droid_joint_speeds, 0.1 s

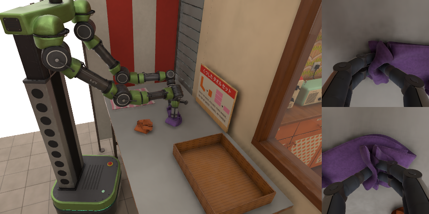R joints -22 41 49 37 -74 110, 655 81 825, 0 0 -100, -6 -100 0, 6, tips 0 -13 144, 12 9 146, -12 10 146. L joints 9 27 66 45 -89 96, 646 222 799, 2 -9 -100, 24 -97 9, 0, tips 0 11 145, 12 -5 147, -12 -5 147. Torso joints 606. Base. Camera 531 -1168 1713, 2 83 -55, 100 0 4

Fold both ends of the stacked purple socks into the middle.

[0.00, -0.01, 0.08, -0.01, -0.05, 0.04, 0.74, 0.000, -0.009, 0.001, 0.000, 0.000, 0.000, 0.000, 0.015, -0.002, 0.00, 0.00, 0.00, 0.00, 0.00, 0.00, 1.00, 0.000, 0.000, 0.000, 0.000, 0.000, 0.000, 0.000, 0.000, 0.000, 0.000, 0.000, 0.000, 0.00]
